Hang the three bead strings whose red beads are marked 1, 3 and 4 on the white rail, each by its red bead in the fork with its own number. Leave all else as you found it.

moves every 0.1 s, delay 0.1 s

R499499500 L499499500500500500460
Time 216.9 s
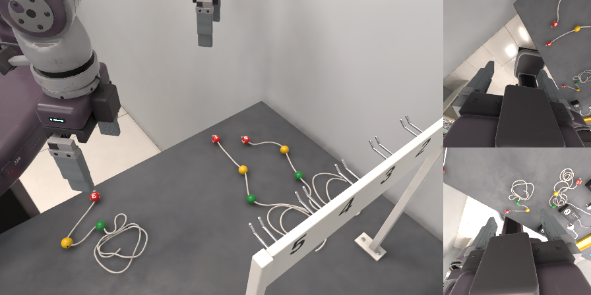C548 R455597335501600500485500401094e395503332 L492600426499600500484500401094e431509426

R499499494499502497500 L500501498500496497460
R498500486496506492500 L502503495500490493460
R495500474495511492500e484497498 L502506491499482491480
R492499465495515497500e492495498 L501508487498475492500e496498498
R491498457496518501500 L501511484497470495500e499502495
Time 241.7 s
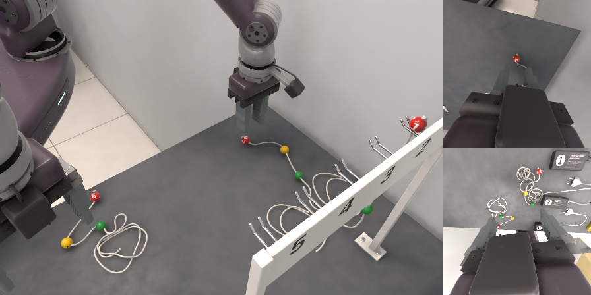C548 R447597300501600499437500422094e394503328 L513635392500600500580500560033e461535408

hold
hold
hold
hold
L497507501
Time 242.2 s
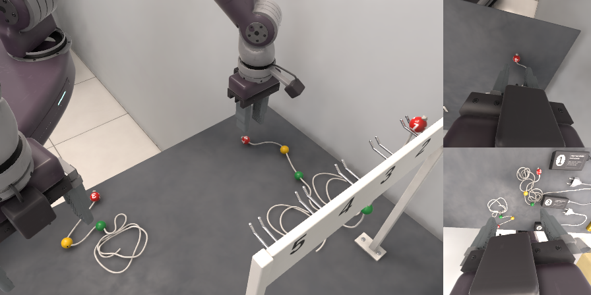C548 R447597300501600499437500422094e394503328 L513635392500600500580500560033e461535408

L495514503
L494520504501499500500
L495521504
L496520502
L498516501
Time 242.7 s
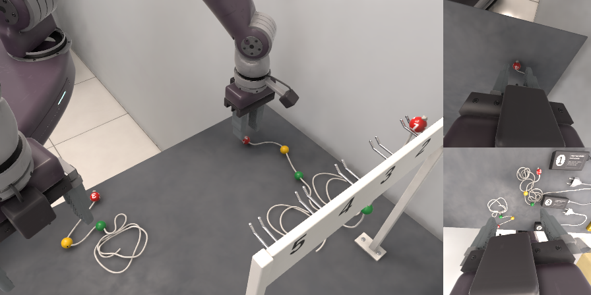C548 R447597300501600499437500422094e394503328 L511643393499600501579500561033e462538408

L499513501
L499511501
L499507500
hold
hold
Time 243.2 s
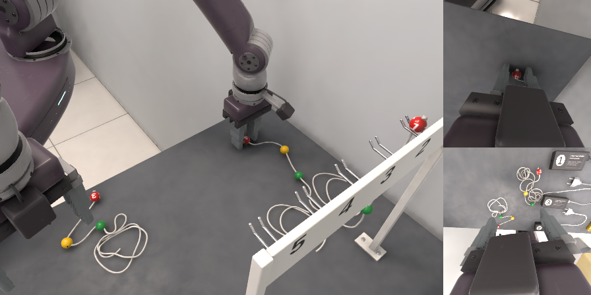C548 R447597300501600499437500422094e394503328 L511650394500600501579500561033e465543407

L499499501500500499497
L499499501
L499499501500500500497
hold
L499499500500500500497
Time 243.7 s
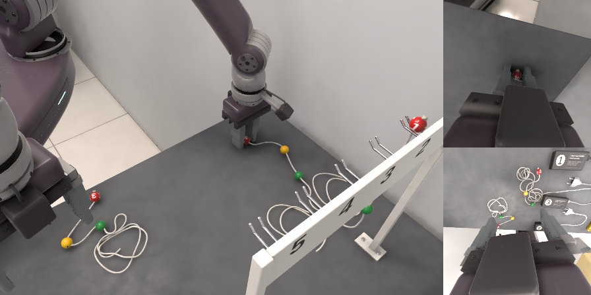C548 R447597300501600499437500422094e394503328 L511650394500600501579499561028e464542407

L499499500
L499499500500500500497
hold
L499499501500500500497
hold
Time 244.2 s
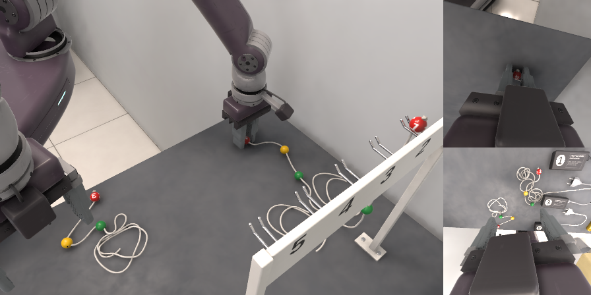C548 R447597300501600499437500422094e394503328 L511650394500600501579499561019e464542407

L500499500500500500497
L500499500
L499499500499500500497
hold
hold
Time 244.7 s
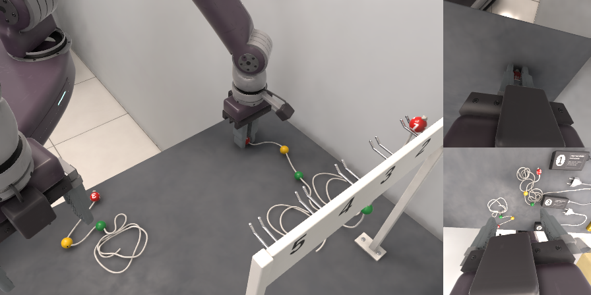C548 R447597300501600499437500422094e394503328 L511650394500600501579500561017e464542407

hold
hold
hold
hold
hold
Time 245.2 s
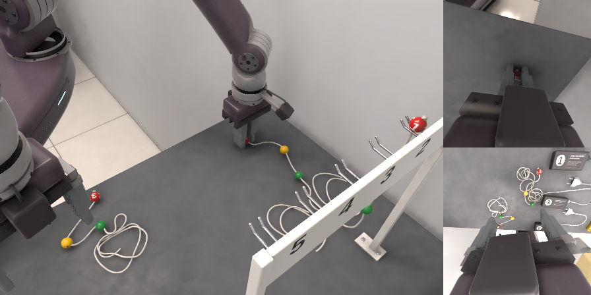C548 R447597300501600499437500422094e394503328 L511650394500600500579500561017e464542407

hold
hold
hold
hold
hold
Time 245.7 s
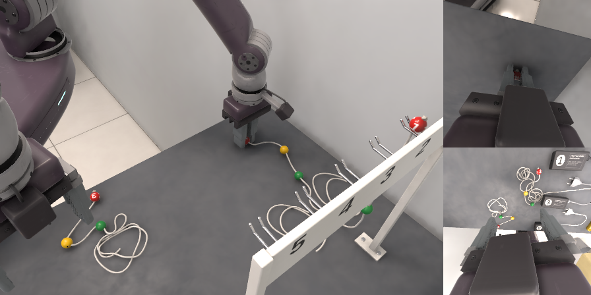C548 R447597300501600499437500422094e394503328 L511650394500600500579500561017e464542407

hold
hold
hold
hold
hold
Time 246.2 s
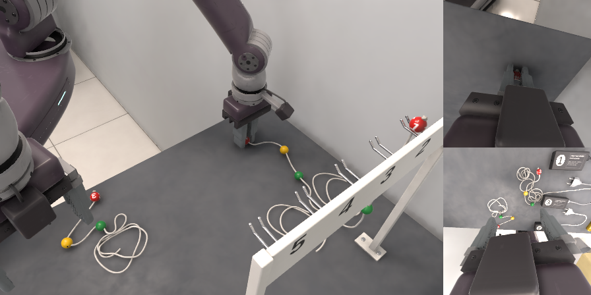C548 R447597300501600499437500422094e394503328 L511650394500600500579500561017e464542407

hold
hold
L499490501
L499479500500501500500
L500471498499505499500
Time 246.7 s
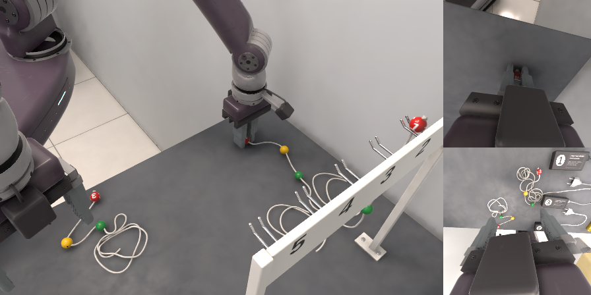C548 R447597300501600499437500422094e394503328 L511649394500600500579500561017e464542407

L500469494498510498500
L502468489496518495500
L503470486495525493500
L503472483494529492500
L504473482494531491500
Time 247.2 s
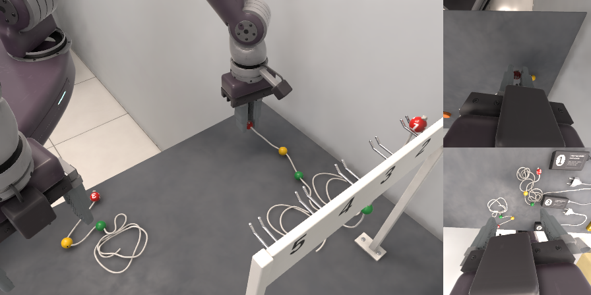C548 R447597300501600499437500422094e394503328 L512634389506600494592497540017e457532408

L504474482495532490500
L504474481495532488500
L503474481496531487500
L503474482497531487500
L503473482498531486500
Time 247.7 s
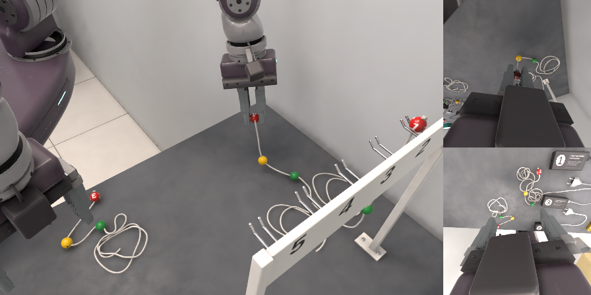C548 R447597300501600499437500422094e394503328 L514620379518596479597479485017e450524410

L504473481498530485500
L503473481499530483500
L503473482500529482500
L503473481501529482500
L503473480501528481500
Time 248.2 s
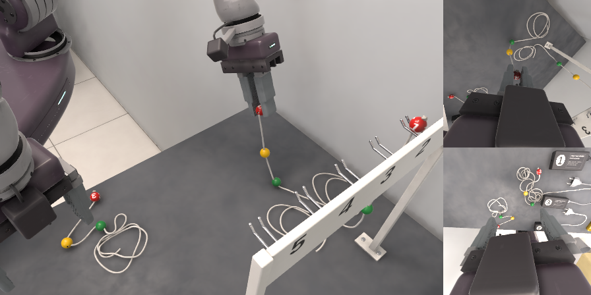C548 R447597300501600499437500422094e394503328 L516605369529588463562453437017e442519411

L502473479502528480500
L501473478502527479500
L501473475503526479500
L500472473504525478500
L500472470504524476500
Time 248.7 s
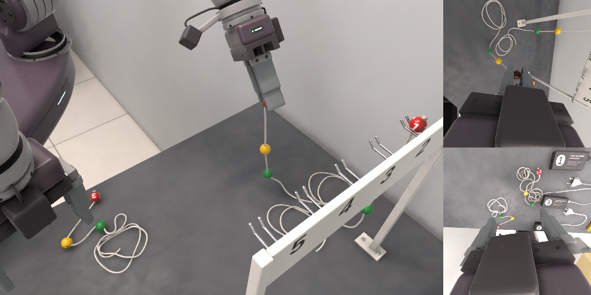C548 R447597300501600499437500422094e394503328 L517592356538578450505444417017e437517410

L498473467505524476500
L498474464505522476500
L497475462505520477500
L495477460505518478500
L494479459505516480500
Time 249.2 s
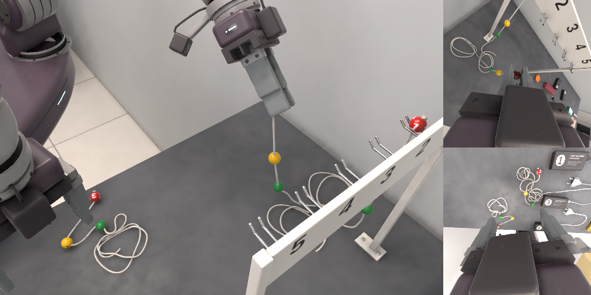C548 R447597300501600499437500422094e394503328 L517579338546565439451461422017e433519406

L493482458505514481500
L493482458505512481500
L493482459504511482500
L494484462504510483500
L495487470503508487500
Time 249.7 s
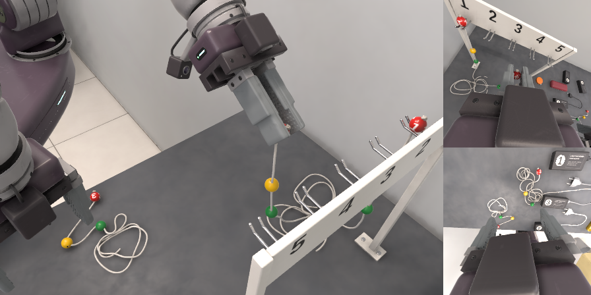C548 R447597300501600499437500422094e394503328 L514571318550555434427486433017e433521399

L496490479502506490500
L498494489
L498497497500501498500
hold
hold
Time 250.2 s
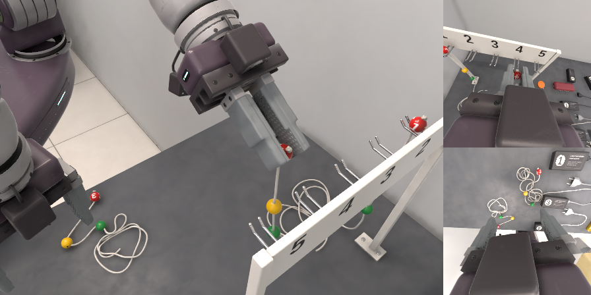C548 R447597300501600499437500422094e394503328 L512567308552550431420500440017e433522395

hold
hold
hold
L499499502
hold
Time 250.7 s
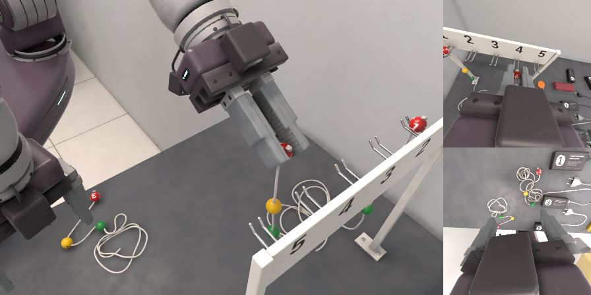C548 R447597300501600500437500422094e394503328 L512567308552550431420500440017e433522395

hold
hold
hold
hold
hold
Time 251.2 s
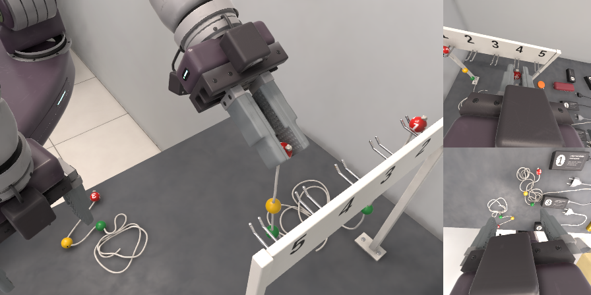C548 R447597300501600500437500422094e394503328 L512567308552550431420500440017e433522395

hold
hold
hold
hold
hold
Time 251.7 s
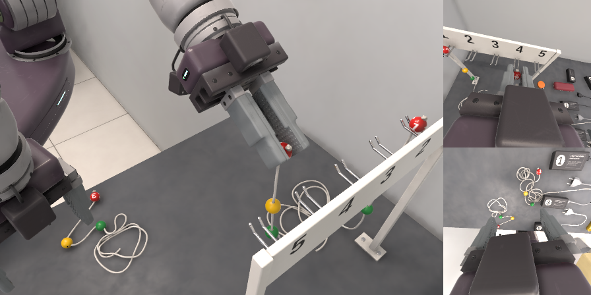C548 R447597300501600500437500422094e394503328 L512567308552550431420500440017e433522395

hold
hold
hold
hold
hold
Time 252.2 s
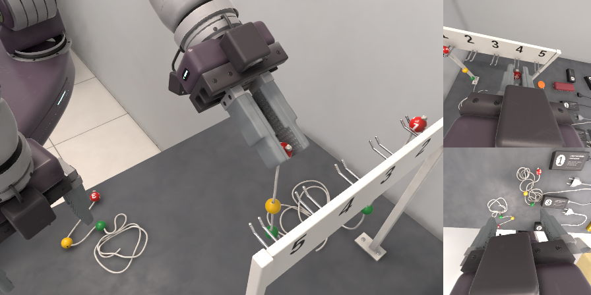C548 R447597300501600500437500422094e394503328 L512567308552550431420500440017e433522395

hold
hold
hold
hold
hold
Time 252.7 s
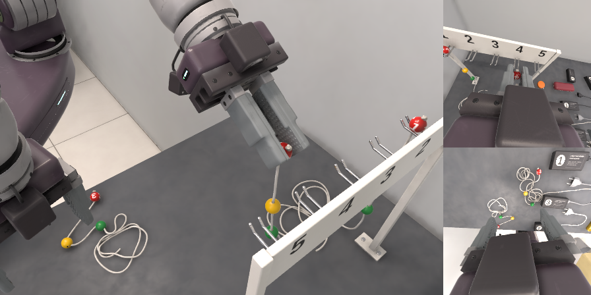C548 R447597300501600500437500422094e394503328 L512567308552550431420500440017e433522395

hold
hold
hold
hold
hold
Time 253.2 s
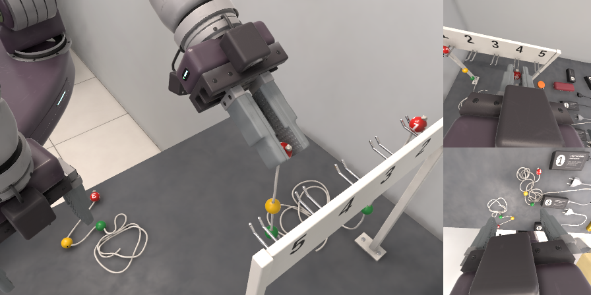C548 R447597300501600500437500422094e394503328 L512567308552550431420500440017e433522395

hold
hold
hold
hold
hold
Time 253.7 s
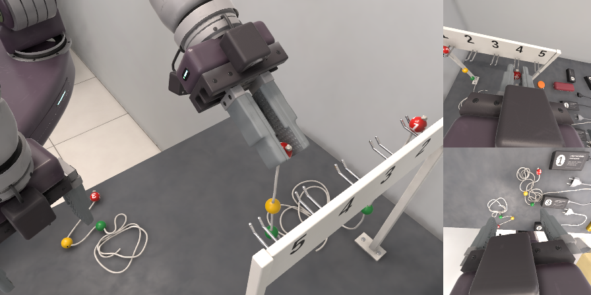C548 R447597300501600500437500422094e394503328 L512567308552550431420500440017e433522395

hold
hold
hold
hold
hold
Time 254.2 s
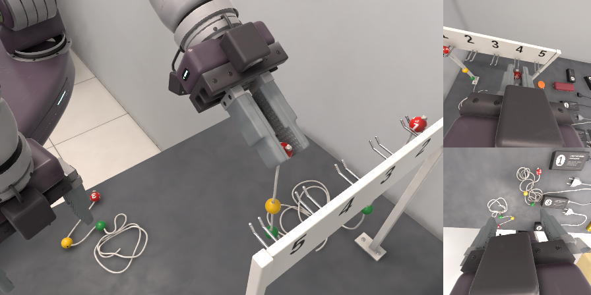C548 R447597300501600500437500422094e394503328 L512567308552550431420500440017e433522395

hold
hold
hold
hold
hold
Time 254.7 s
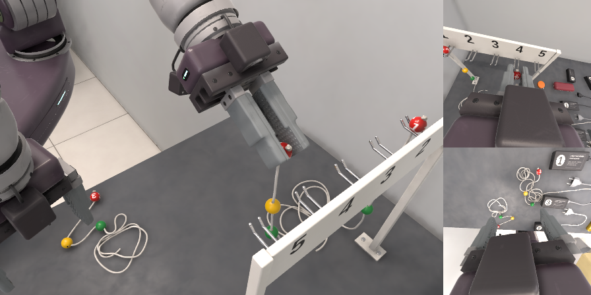C548 R447597300501600500437500422094e394503328 L512567308552550431420500440017e433522395

hold
hold
hold
L503501495
L507504490
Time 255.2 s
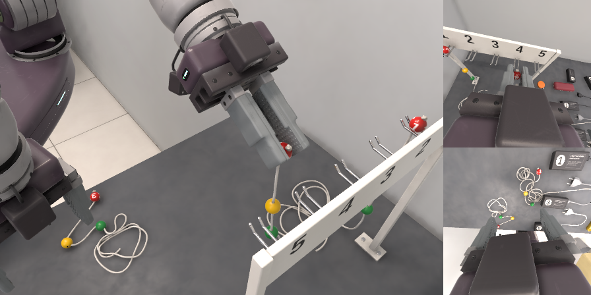C548 R447597300501600499437500422094e394503328 L512567308552550431420500440017e434523394

L510505487
L510503487
L509502488
L508502489500500500500
L506503491
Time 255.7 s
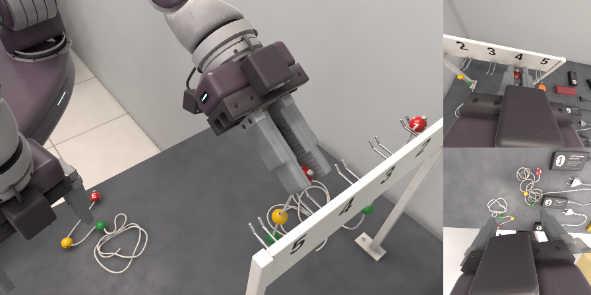C548 R447597300501600499437500422094e394503328 L518569301552550431420500440017e439527388

L504505493
L502507497
L501508499
L500504501
L499501501
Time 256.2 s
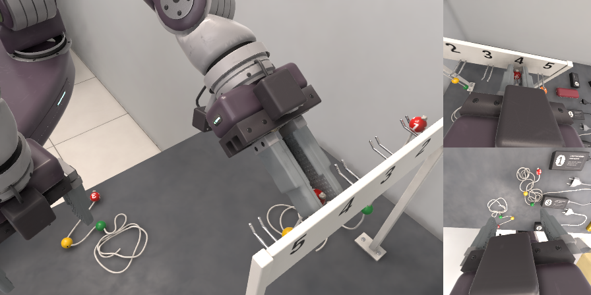C548 R447597300501600499437500422094e394503328 L520573298552550431420500440017e441530386

hold
hold
hold
hold
hold
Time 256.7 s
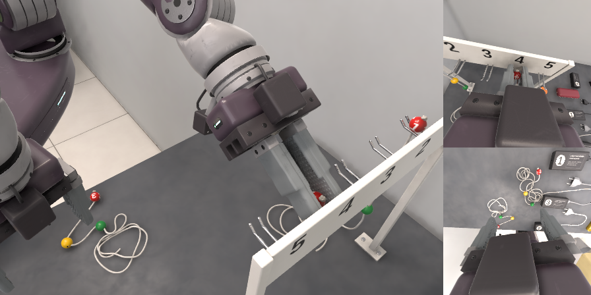C548 R447597300501600500437500422094e394503328 L520573298552550431420500440017e441530386

hold
hold
hold
hold
hold
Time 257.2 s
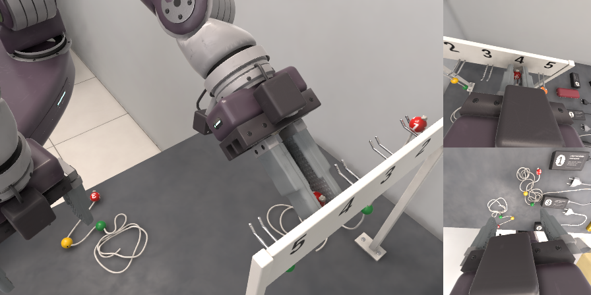C548 R447597300501600500437500422094e394503328 L520573298552550431420500440017e441530386

hold
hold
hold
hold
hold
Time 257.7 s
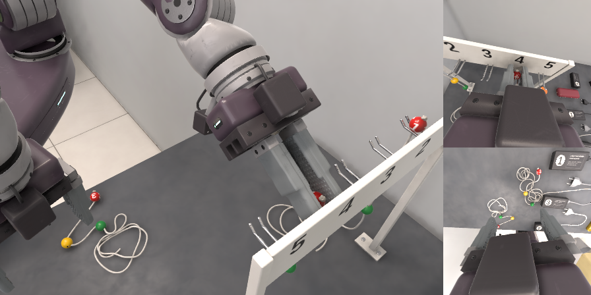C548 R447597300501600500437500422094e394503328 L520573298552550431420500440017e441530386

hold
hold
hold
hold
hold
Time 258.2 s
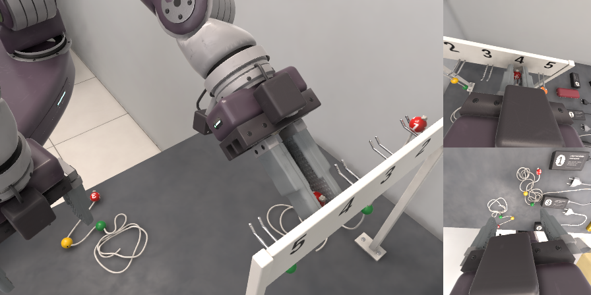C548 R447597300501600500437500422094e394503328 L520573298552550431420500440017e441530386

hold
hold
hold
hold
hold
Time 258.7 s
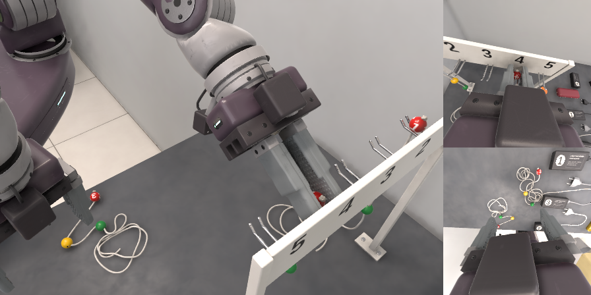C548 R447597300501600500437500422094e394503328 L520573298552550431420500440017e441530386

hold
hold
L499499501500500500516
hold
hold
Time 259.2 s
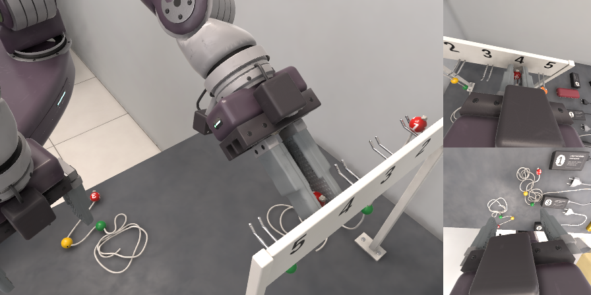C548 R447597300501600500437500422094e394503328 L520573298552550431420500440033e441530386

hold
L498498504
L492496511
L484495520
L475495530499498503500
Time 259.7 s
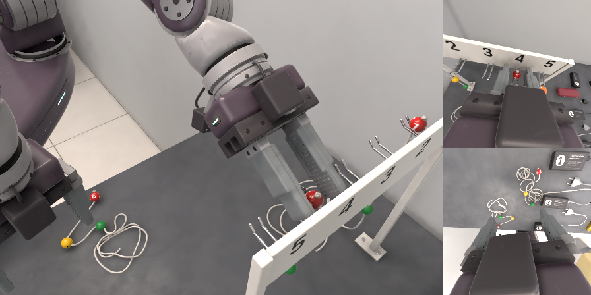C548 R447597300501600500437500422094e394503328 L519573299552550431420500440033e440529387

L468500535498495509500
L465510533496490518500
L465519527495485526500
L468524522494481529500
L469526519495479529500
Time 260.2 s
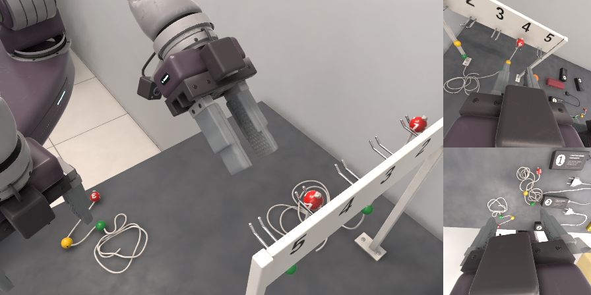C548 R447597300501600500437500422094e394503328 L502577316548560436435475428033e427516399

L469526518496478528500
L469525519496477527500
L469525519496476526500
L469525519497475526500
L469524518498474525500
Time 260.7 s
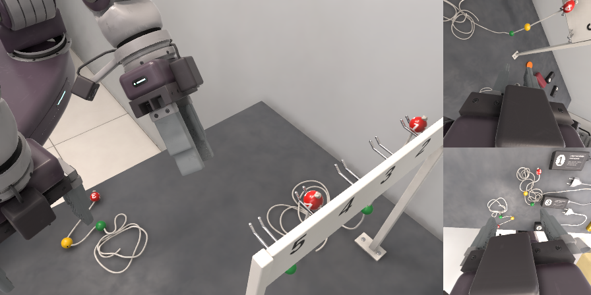C548 R447597300501600500437500422094e394503328 L488589324540575447481450415033e424511400

L469524518499473523500
L469524518500472522500
L469524519500472522500
L469524519501471520500
L468524519502470519500
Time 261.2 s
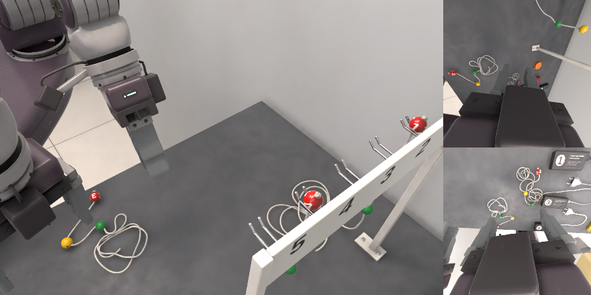C548 R447597300501600500437500422094e394503328 L470603334527589464548455425033e420510399

L469523518502470518500
L469523518503469517500
L469523519504469516500
L468524518505469514500
L468527518506468513500
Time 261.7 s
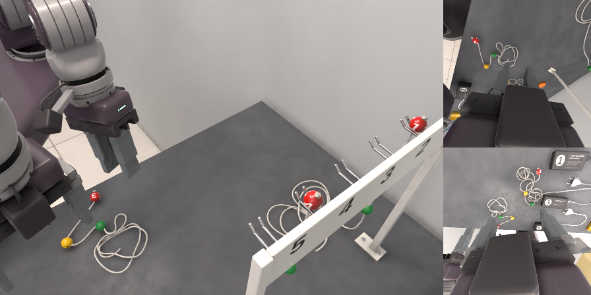C548 R447597300501600499437500422094e394503328 L456614343516597480588477459033e419511397

L470531518507469512500
L472534517507471510500
L476534515506475508500
L482528511505481506500
L488518507503487504500
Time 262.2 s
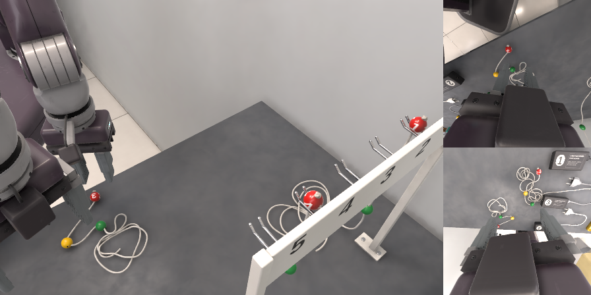C548 R447597300501600499437500422094e394503328 L440632353502600498599498512033e421517387

L494508504
hold
hold
L500499500500500500500
hold
